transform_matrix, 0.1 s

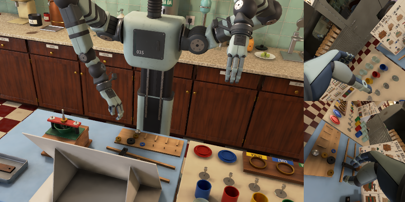R 360 -72 148, -1 0 -100, 52 85 -1, 35, tips 13 15 105, 20 63 105, 5 63 105, -8 34 55. L 438 343 445, 0 0 -100, -100 0 0, 81, tips 13 10 103, 18 -89 104, 3 -89 105, -11 -90 102. Base. Camera 1241 282 776, -84 -19 -51, -25 97 6
right matrix: -0.852 0.523 -0.009 0.360 0.523 0.852 -0.001 -0.072 0.007 -0.006 -1.000 0.148; gripper: 0.035; thumb: 0.013 0.015 0.105; index: 0.020 0.063 0.105; middle: 0.005 0.063 0.105; ring: -0.008 0.034 0.055
left matrix: 0.000 -1.000 -0.001 0.438 -1.000 0.000 0.000 0.343 0.000 0.001 -1.000 0.445; gripper: 0.081; thumb: 0.013 0.010 0.103; index: 0.018 -0.089 0.104; middle: 0.003 -0.089 0.105; ring: -0.011 -0.090 0.102
base: 0.000 0.000 0.000

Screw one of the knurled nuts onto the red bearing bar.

right matrix: -0.962 0.273 -0.008 0.339 0.273 0.962 -0.003 -0.036 0.007 -0.006 -1.000 0.115; gripper: 0.036; middle: 0.005 0.064 0.105; ring: -0.008 0.034 0.056
left matrix: 0.000 -1.000 -0.001 0.438 -1.000 0.000 0.001 0.344 -0.001 0.001 -1.000 0.445
